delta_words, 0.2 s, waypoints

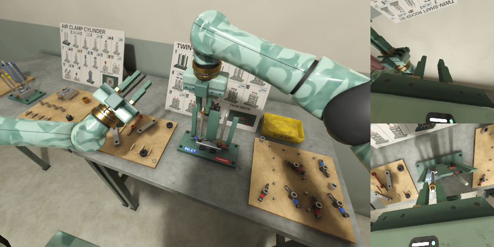R 56 326 377, 3 100 5, 93 -1 -36, 16. L -121 244 402, 63 -37 68, -75 -51 43, 30. Base. Camera 522, 0 72 69, 100 0 0

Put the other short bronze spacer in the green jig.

R down 14 near 2 tipaway 24 tipright 10 close 4 L right 0 tipaway 0 B500501500
